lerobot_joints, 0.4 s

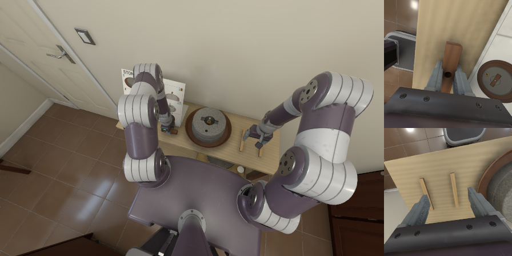R joints 3 23 34 107 0 15 -4, 385 -208 157, 1 0 -100, -1 100 0, 83. L joints 19 47 39 92 -1 2 -102, 363 292 19, 0 0 -100, 100 9 0, 26. Torso joints 827. Base. Head 17 62. Camera 4 20 864, 44 14 -89, 30 -95 0
{"right_j1.pos": 3.4, "right_j2.pos": 23.3, "right_j3.pos": 34.1, "right_j4.pos": 106.9, "right_j5.pos": -0.2, "right_j6.pos": 15.2, "right_j7.pos": -3.7, "right_grip.pos": 89, "left_j1.pos": 18.8, "left_j2.pos": 47.4, "left_j3.pos": 39.1, "left_j4.pos": 92.0, "left_j5.pos": -1.4, "left_j6.pos": 1.6, "left_j7.pos": -102.3, "left_grip.pos": 27, "t1.pos": 827.0, "forward.pos": 0.0, "left.pos": 0.0, "turn_left.pos": 0.0, "pan.pos": 17.4, "tilt.pos": 62.2}

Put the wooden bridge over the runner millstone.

{"right_j1.pos": 3.4, "right_j2.pos": 23.4, "right_j3.pos": 34.1, "right_j4.pos": 106.9, "right_j5.pos": -0.2, "right_j6.pos": 15.2, "right_j7.pos": -3.7, "right_grip.pos": 89, "left_j1.pos": 13.9, "left_j2.pos": 34.1, "left_j3.pos": 36.3, "left_j4.pos": 100.9, "left_j5.pos": -0.4, "left_j6.pos": 8.8, "left_j7.pos": -99.3, "left_grip.pos": 0, "t1.pos": 827.0, "forward.pos": -0.1, "left.pos": 0.0, "turn_left.pos": 0.0, "pan.pos": 17.4, "tilt.pos": 62.2}
